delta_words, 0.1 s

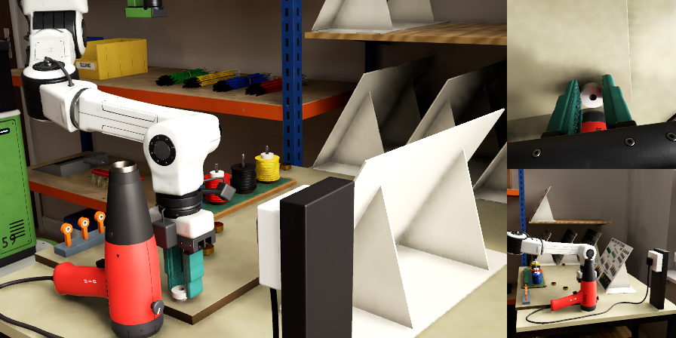R -119 446 900, 0 100 0, 79 -1 -62, 28. Base. Camera 484, -1 28 96, 100 3 0

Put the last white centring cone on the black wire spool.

R away 1 close 28 B500500500
